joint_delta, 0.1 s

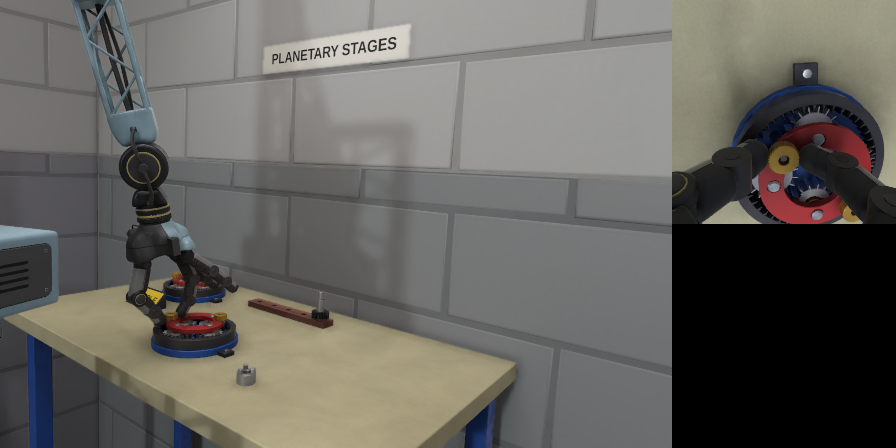R joints -22 33 -20 137 62 6 -31, 540 10 64, 17 -7 -98, 89 -41 18, 22, tips 0 -24 176, 30 120 161, 0 21 179, -30 124 157. Torso joints 581. Base. Camera -239 -569 348, 94 31 -11, 32 -95 5

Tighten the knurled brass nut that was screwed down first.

R492502492499502503510481t500526488i500497502m500463480r500493506
